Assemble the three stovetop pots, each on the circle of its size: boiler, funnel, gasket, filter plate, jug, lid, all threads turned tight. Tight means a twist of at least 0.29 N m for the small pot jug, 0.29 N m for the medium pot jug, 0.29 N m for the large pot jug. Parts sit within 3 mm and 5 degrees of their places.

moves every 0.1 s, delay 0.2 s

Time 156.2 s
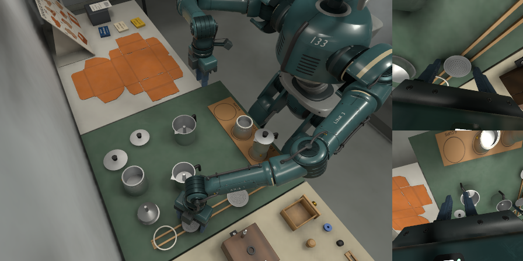C555 R505667416500600500549500413026e492630488 L496722309492599488586500448078e571645328

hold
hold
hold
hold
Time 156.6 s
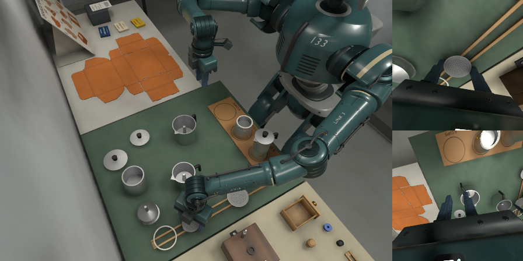C555 R505667416500600500549500413026e492630488 L496722309492599488586500448062e571645328

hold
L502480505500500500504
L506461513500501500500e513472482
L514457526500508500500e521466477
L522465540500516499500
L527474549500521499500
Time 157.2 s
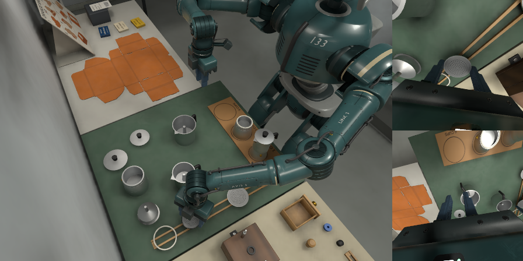C555 R505667416500600500549500413026e492630488 L498711313491599487584501446062e576635321

L528478554501523499500
L529484556501524499500
L530487558501525499500e509488495
L531491558501525499500e504490498
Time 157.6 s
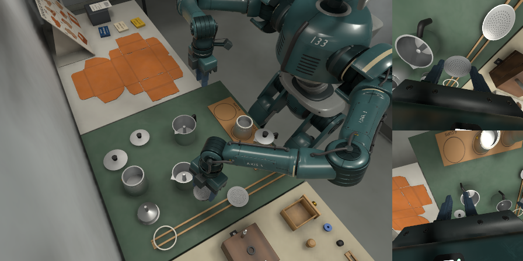C555 R505667416500600500549500413026e492630488 L509700334488599490564500423062e585628315

L531492559501525500500e501492500
L531493559501524500500
L531495559500524499500
L530495559500525499500
